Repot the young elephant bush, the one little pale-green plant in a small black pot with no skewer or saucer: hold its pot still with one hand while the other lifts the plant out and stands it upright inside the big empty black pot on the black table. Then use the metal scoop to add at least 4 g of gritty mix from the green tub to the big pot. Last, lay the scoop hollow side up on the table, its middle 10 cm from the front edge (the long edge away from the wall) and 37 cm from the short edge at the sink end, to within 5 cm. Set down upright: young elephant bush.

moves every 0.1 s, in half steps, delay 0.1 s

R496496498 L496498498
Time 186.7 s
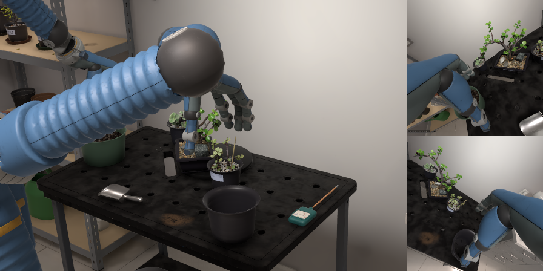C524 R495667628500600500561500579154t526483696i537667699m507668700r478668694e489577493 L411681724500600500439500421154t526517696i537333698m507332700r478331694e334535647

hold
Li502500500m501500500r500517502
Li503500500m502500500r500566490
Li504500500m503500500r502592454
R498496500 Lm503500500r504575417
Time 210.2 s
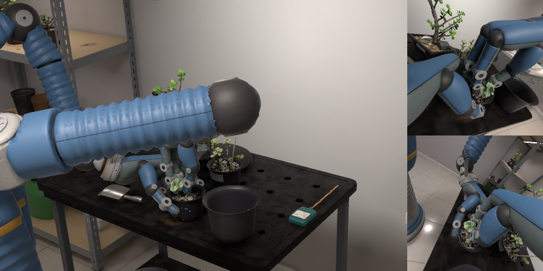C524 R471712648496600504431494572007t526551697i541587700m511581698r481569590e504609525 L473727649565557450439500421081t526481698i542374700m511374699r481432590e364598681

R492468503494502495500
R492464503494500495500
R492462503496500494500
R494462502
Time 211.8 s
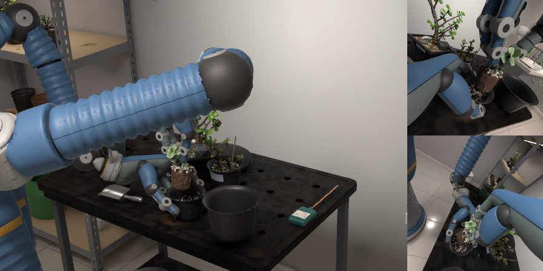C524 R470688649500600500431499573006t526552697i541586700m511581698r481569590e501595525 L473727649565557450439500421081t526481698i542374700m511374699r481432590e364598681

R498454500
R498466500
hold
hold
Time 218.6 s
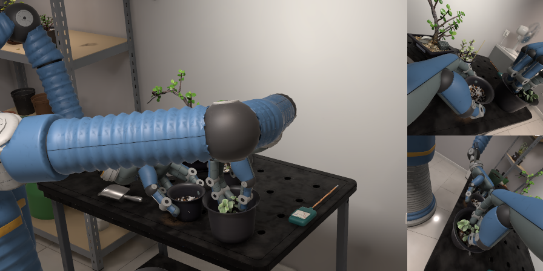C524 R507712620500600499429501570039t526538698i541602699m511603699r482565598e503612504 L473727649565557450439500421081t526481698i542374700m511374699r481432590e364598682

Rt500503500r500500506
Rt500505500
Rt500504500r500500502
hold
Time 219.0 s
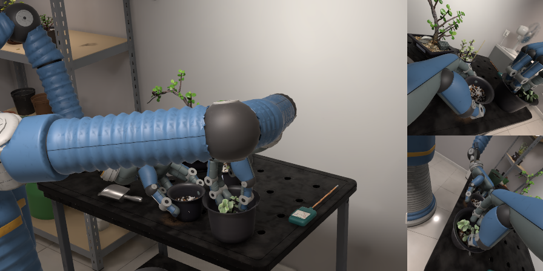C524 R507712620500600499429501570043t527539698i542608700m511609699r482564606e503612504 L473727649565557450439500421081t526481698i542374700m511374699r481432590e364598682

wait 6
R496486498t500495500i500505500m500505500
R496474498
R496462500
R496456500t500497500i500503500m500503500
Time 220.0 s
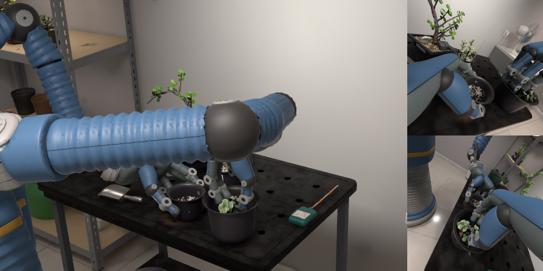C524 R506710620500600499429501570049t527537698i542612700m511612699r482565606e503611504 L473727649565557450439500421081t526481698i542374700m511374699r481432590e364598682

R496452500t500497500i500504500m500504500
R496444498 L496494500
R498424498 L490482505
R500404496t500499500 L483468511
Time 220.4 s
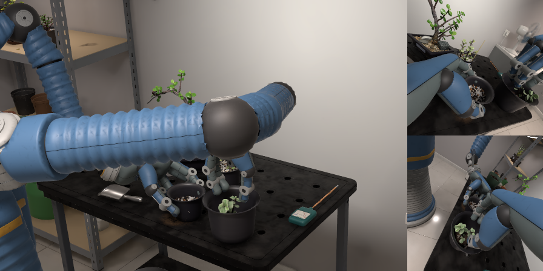C524 R506703620501600500429501570057t526534698i542617700m511617699r482565606e502609503 L473727649565557450439500421081t526481698i542374700m511374699r481432590e364598682

R513390485 L468448527
R529388467 L453436540500498500500
R555410443e494496480 L433436560
R576438423 L418442573498496500500
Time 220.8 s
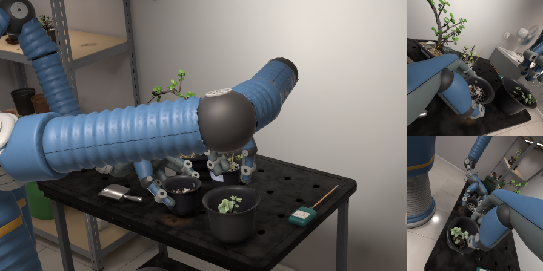C524 R509687618501600500429501570058t526533698i542617700m511617699r482565606e500605499 L469720652565558451439501420081t526481698i542374700m511374699r481432590e359592684

R591464410 L407450584
R596476406 L403454588498496500500e405462562
R598478403 L401456591e403464558
R596478404 L399456591498496500500
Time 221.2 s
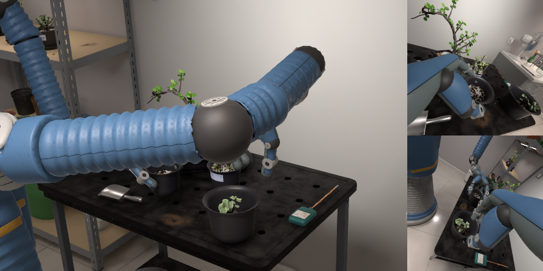C524 R523679604500600501429499570058t526533698i542617700m511617699r482565606e499607492 L455711665566558453442500419081t526481698i542374700m511374699r481432590e345582693

R596478404 L399456591498496500500
R596480404 L397456591
R598480403 L399456593500496498500
R596480406 L399458593500496500500
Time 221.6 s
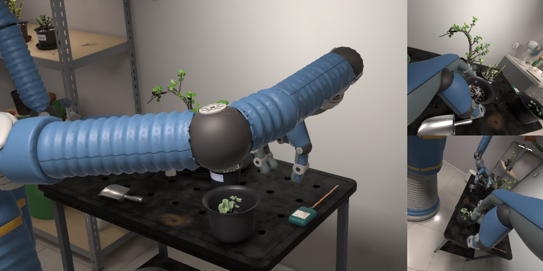C524 R539675589499600502429498570058t526533698i542617700m511617699r482565606e498608489 L439704681568558454444500417081t526481698i542374700m511374699r481432590e327575701

R587482412e511496537 L400460595500494500500e382478532
R574484423496500496500 L402466597498492500500e382482528
R555488441 L404472600498490500500e386490524
R539490459 L406478604500490500500e389498521
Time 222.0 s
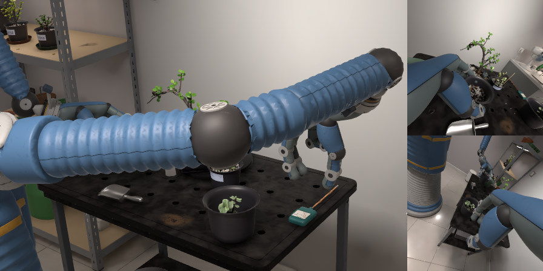C524 R554673574499600502429498570058t526533698i542617700m511617699r482565606e499608491 L423698697569558457447500415081t526481698i542374700m511374699r481432590e306570707

R520494478 L415482614500488500500e399506519
L430486620500486500500e413512517
L459490628500486500500e439520517
L485492630500488500500e467528517
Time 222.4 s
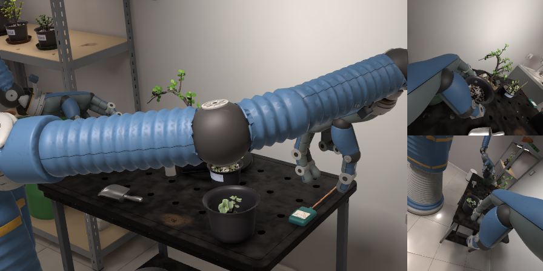C524 R560672569499600501429499570058t526533698i542617700m511617699r482565606e499608493 L409695715572557461453500412081t526481698i542374700m511374699r481432590e287569710

R498496498 L511494634502488500500
L529494632502488500500
L541494629502486500500
L549496626502486500500
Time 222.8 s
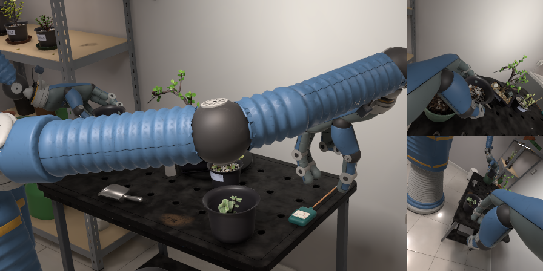C524 R560672569500600500429500570058t526533698i542617700m511617699r482565606e499608493 L410695737574557465457499410081t526481698i542374700m511374699r481432590e281575713

L558498621502486500500
L572502612504486500500
L587506599504486498500e601550511
L602510586504486498500
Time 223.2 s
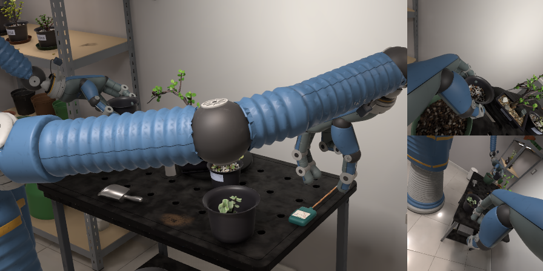C524 R560672569501600500429501570058t526533698i542617700m511617699r482565606e499608493 L419695758575558468462498407081t526481698i542374700m511374699r481432590e284584717

L614514569504486498500
L623518556504488498500
L626522542502488498500
L623526534502488498500
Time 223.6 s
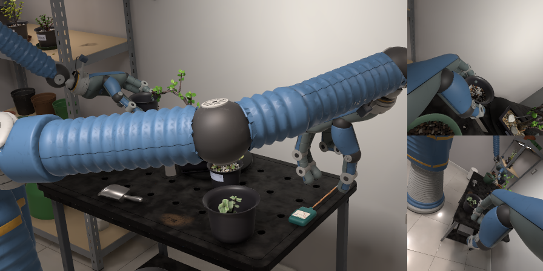C524 R560672569501600500429501570058t526533698i542617700m511617699r482565606e499608493 L437698772577558472467499406081t526481698i542374700m511374699r481432590e299594719

L608532525
L588538517504490498500
L563542511
L545544504
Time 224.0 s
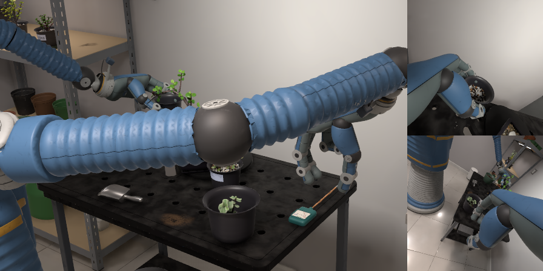C524 R560672569501600500429501570058t526533698i542617700m511617699r482565606e499608493 L456704778578558475470499405081t526481698i542374700m511374699r481432590e314606718

L530546501
L522550500
R496496500 L516552497
L510554495e539562487
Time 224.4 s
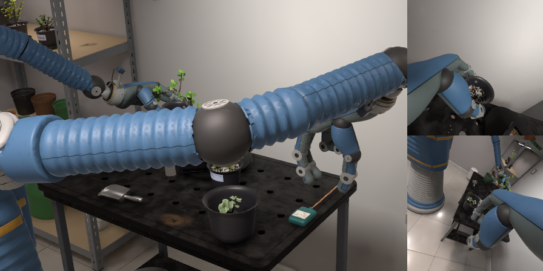C524 R560672568501600500429501570058t526533698i542617700m511617699r482565606e499608492 L462712779578558477472500404081t526481698i542374700m511374699r481432590e322614717

L507554493
L505552494
L503548494
L502538496r500499500
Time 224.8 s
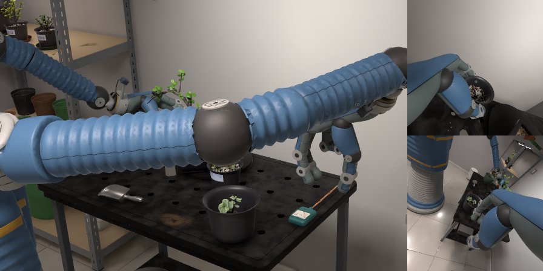C524 R560672569500600500429500570058t526533698i542617700m511617699r482565606e499608493 L464721779578558477472500404081t526481698i542374700m511374699r481432590e326622716

L499524494t501490500i499503500m500503500r500501503
Lt500501500i500493500m500493500r500504510
Lt500509500i500486500m500486500r500501511
Lt500511500i500487500m500486500r500500510
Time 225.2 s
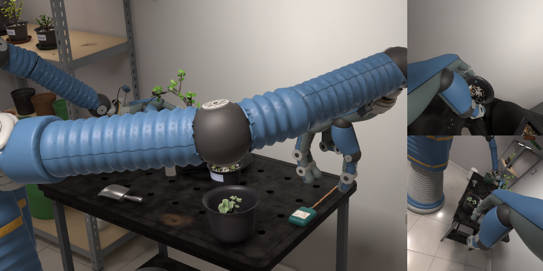C524 R560672569500600500429500570058t526533698i542617700m511617699r482565606e499608493 L465727779579557477472500404084t526481698i542371700m511372700r482434594e327627715

Lm500492500r500501507
Lt500503500i500498500
Lr500501502
L498496494
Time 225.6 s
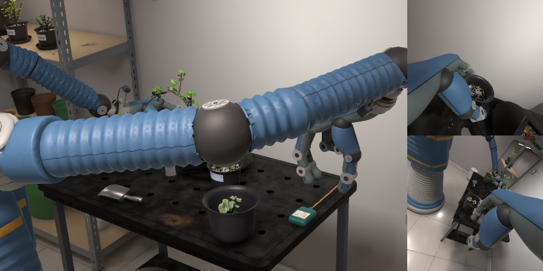C524 R560672569500600500429500570058t526533698i542617700m511617699r482565606e499608493 L465727779579557478473500404107t526492698i542359700m511359700r482435606e327627715

hold
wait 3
R494494499 L495494492
hold
L497494490
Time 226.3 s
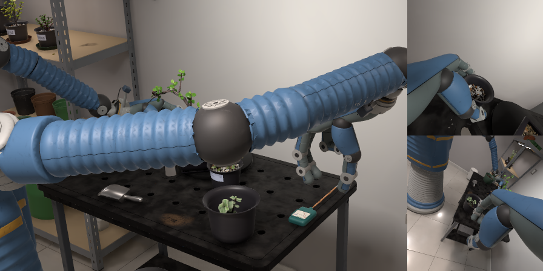C524 R560672569500600500429500570058t526533698i542617700m511617699r482565606e499608493 L465727779579557478473500404107t526492698i542359700m511359700r482435606e328627715

hold
hold
hold
hold
L482492500t500508500i500492500m500492500
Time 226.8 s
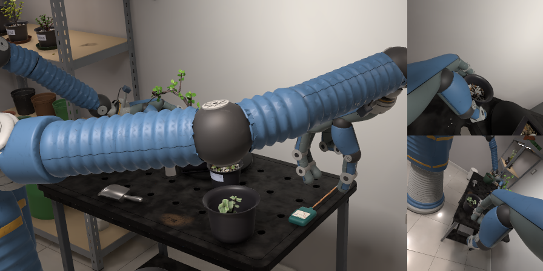C524 R560672569500600500429500570058t526533698i542617700m511617699r482565606e499608493 L465727779579558478473500404107t526492698i542359700m511359700r482435606e328626715

L466488505i500491500m500491500
L447482509
L435474510
L426458506
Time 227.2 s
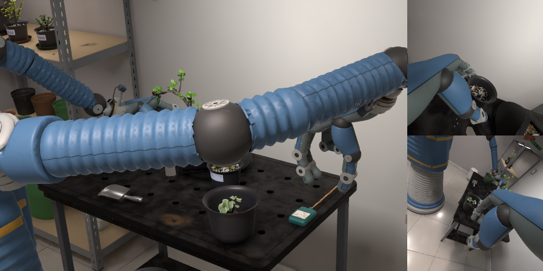C524 R560672569500600500429500570058t526533698i542617700m511617699r482565606e499608493 L460726781579558479473501404123t526499698i542350700m511350700r482435606e325624716

L422442501
L417418493
L414404483498504504500t501497500i500503500m500504500
L413396471501508508500t501489500i500511500m500512500
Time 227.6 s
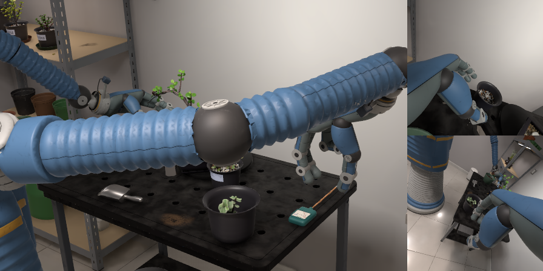C524 R560672569500600500429500570058t526533698i542617700m511617699r482565606e499608493 L446716783579557480475501403124t526500698i542350700m511350700r482435606e315613719

L414396455501512514500i500511500m500512500e425388494
L415404439504518522500t500490500i500511500m500512500
L417410425506520528500t499490500i500511500m500512500
L420418412509522533500t500491500i500511500m500512500
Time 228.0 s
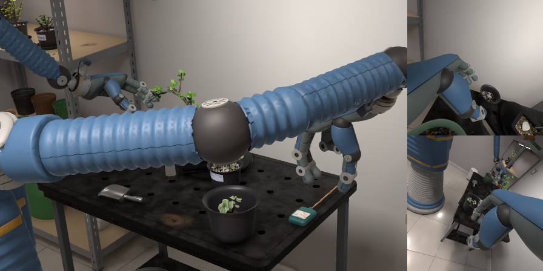C524 R560672569500600500429500570058t526533698i542617700m511617699r482565606e499608493 L431700777574564479471502404097t527487698i542364700m511365700r482435606e304590717

L425428402509522535500t500491500i500511500m500512500
L434440389509524537500t500491500i500512500m500512500
L444456378511522539500t500491500i500512500m500512500
L457474369511520537500t500491500i500513500m500512500
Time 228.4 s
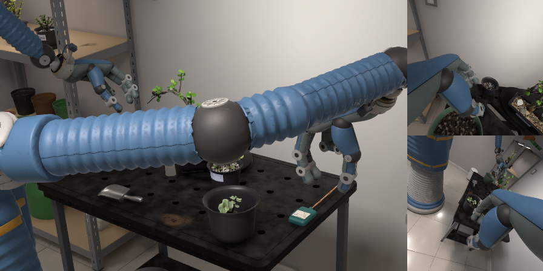C524 R560672568500600500429500570058t526533698i542617700m511617699r482565606e499608493 L417689762558578478462502408068t527475698i542380700m511382700r482435606e301565705

L468490362513518537500t500490500i500512500m500506500e579410391
R496496498 L478508359513516535500t500490500i500506500m500505500e593430388
L486518359513514535500t500489500i500504500m500504500e600446383
L490524358513514533500t500498499i500503499m500503499e604460379
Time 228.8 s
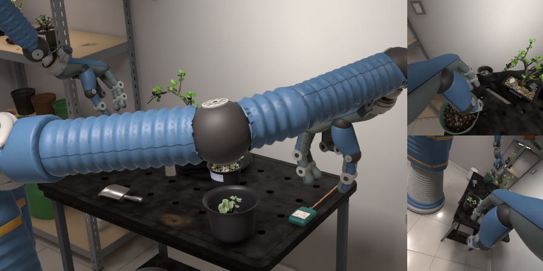C524 R560672568500600500429500570058t526533698i542617700m511617699r482565606e499608493 L411688741541590482454503411045t527463698i542393700m511392700r482435606e313546684

L492526358513512533500t500498500i500501500m500502500e606470373
L496530358513512531500t500497500i500501500m500501500e611484360
L504534357511512529500t500491498i499503499m500503499r500500497e618498348
L516540360510510525500t500498500i500501500m500501500r500500501e617516344
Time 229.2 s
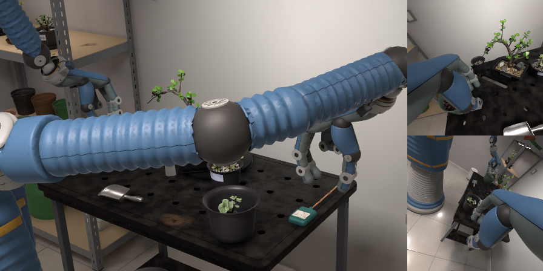C524 R560672569500600500429500570058t526533698i542617700m511617699r482565606e499607493 L409692718524596489450502414038t527458698i542395700m511394699r482435606e331539661

R496496500 L525544367508508521500t500500501i500499500m500499500r500500501e604526357
L532542385505506516500t500502501e579530395
L536538407e552526445
L536534425501504506500e529520489
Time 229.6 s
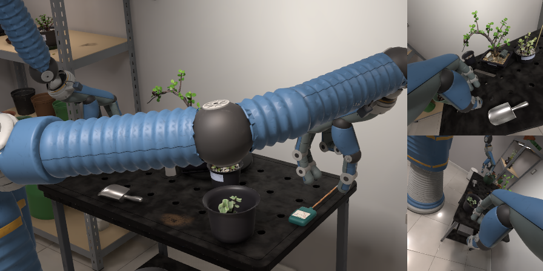C524 R560672568500600500429500570058t526533698i542617700m511617699r482565606e499608493 L413700698513599494446501416036t527456698i542395699m511394699r482435606e349541634

L540536428e519520514
L548538428e520524526
L556542421e525532530
L563546414498502500500e531538534
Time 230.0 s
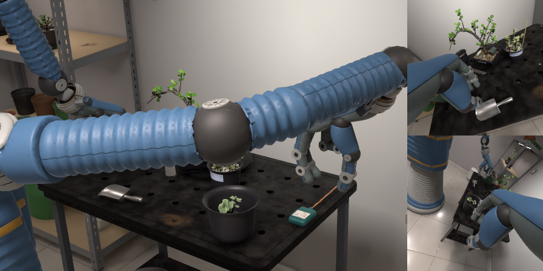C524 R560672569500600500429501570058t526533698i542617700m511617699r482565606e499607493 L421706686510599494446501416036t527456698i542395699m511394699r482435606e353544632

L565552410e538548543
L556560425e539558561
L539566444e535566581
L518562470e524566594
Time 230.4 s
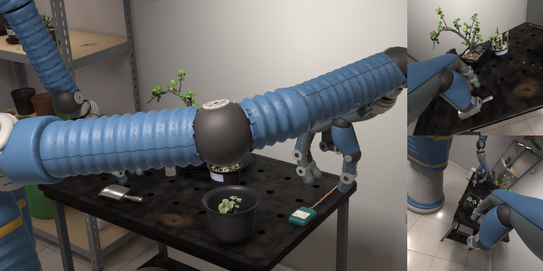C524 R560672569500600500429500570058t526533698i542617700m511617699r482565606e499607493 L431716672509599494445500416036t527456698i542395699m511394699r482435606e358550637

L505548488e510558595
R494494499 L498528498e504540570
hold
hold
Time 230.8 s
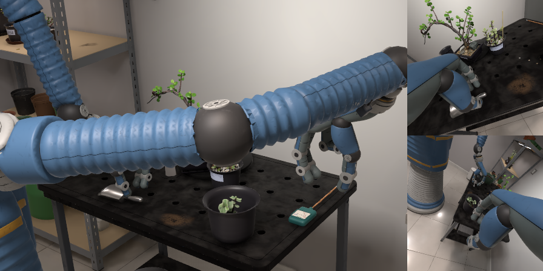C524 R560672569500600500429501570058t526533698i542617700m511617699r482565606e499607493 L433724669510599494445500416036t527456698i542395699m511394699r482435606e360558651

hold
hold
hold
L496498500
hold
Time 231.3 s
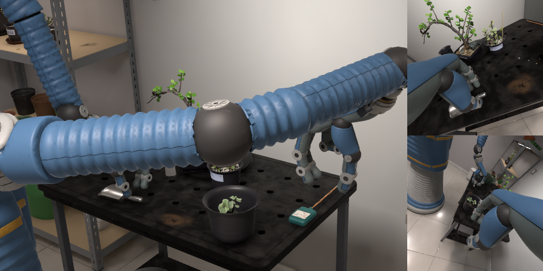C524 R560672568500600500429500570058t526533698i542617700m511617699r482565606e499607493 L433724669510599493445500417036t527456698i542395699m511394699r482435606e360559654

L496500502
hold
hold
L496498502
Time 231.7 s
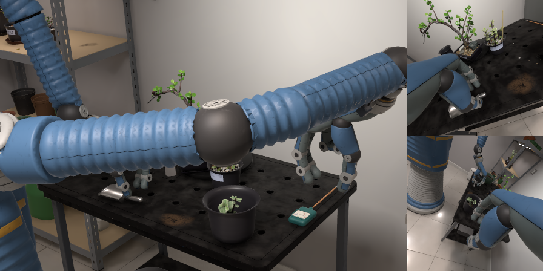C524 R560672569500600500429500570058t526533698i542617700m511617699r482565606e499607493 L433724670510599493445500417036t527456698i542395699m511394699r482435606e360559654

hold
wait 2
L496500498t500498500
L496504498t500494499i500501500m500502500r500500497e507514509
L496508498t500498500i500499500m500500501r500501500e506520520
